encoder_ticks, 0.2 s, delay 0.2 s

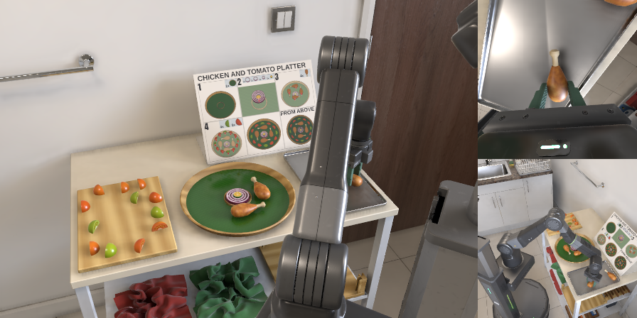R joints 76 58 68 0 54 116, 146 -602 28, 0 0 -100, -20 -98 0, 40. Torso joints 454. Base. Camera -109 560 866, 41 -72 -56, -87 -49 -1
2909,2710,2818,2048,2659,3366,40,454,0,0,2048

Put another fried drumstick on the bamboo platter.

2903,2676,2818,2047,2695,3367,36,454,0,0,2048
